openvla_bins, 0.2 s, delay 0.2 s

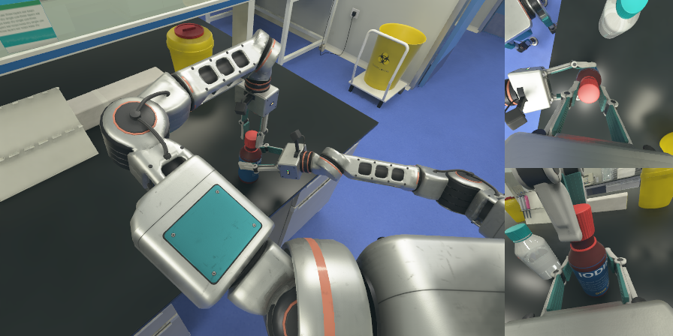R -10 -36 895, -89 -10 45, 39 -69 61, 69. L -1 -92 824, -7 63 77, -78 -51 35, 42. Camera 769, 7 -63 -77

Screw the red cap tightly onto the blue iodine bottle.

128 128 128 128 128 128 105 128 129 129 124 161 168 58
